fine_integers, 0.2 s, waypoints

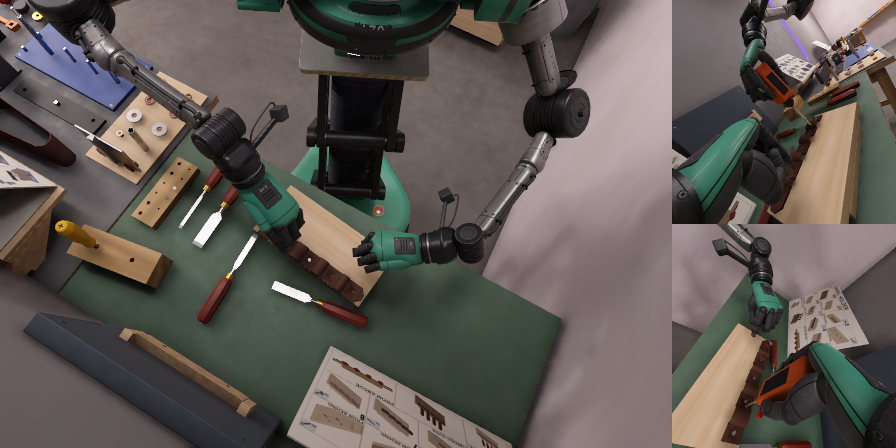R 415 -138 1022, 3 0 -100, 66 75 2, 38, tips 26 12 125, 22 66 128, 4 65 129, -13 72 121, -27 92 108. L 440 16 928, 3 -50 -86, -6 86 -50, 0, tips 21 -44 81, 18 -48 125, 6 -44 74, -10 -40 66, -22 -39 60. Base. Camera 663 -55 1732, -33 2 -94, -5 100 4
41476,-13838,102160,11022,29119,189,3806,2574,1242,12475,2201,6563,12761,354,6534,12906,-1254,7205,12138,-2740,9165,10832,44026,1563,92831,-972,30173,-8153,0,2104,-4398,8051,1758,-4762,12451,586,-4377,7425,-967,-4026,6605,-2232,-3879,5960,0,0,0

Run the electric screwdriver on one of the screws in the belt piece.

41596,-13787,101508,10891,28729,1337,2325,2412,2124,12494,2179,6113,12685,403,5849,12683,-1259,7238,12142,-2728,9186,10863,44007,1521,92826,-970,30171,-8150,0,2108,-4407,8058,1677,-4788,12427,584,-4379,7428,-948,-3999,6631,-2215,-3899,5998,1,5,0
